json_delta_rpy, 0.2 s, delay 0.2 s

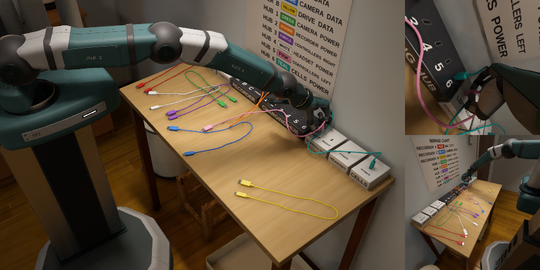R 373 727 49, 42 7 -90, -10 99 3, 2, tips 16 35 106, 19 59 108, 6 45 62. Base. Camera 960 -44 897, -63 37 -68, 54 84 -5

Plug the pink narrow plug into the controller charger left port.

{"arm": {"grip": 0.00}}
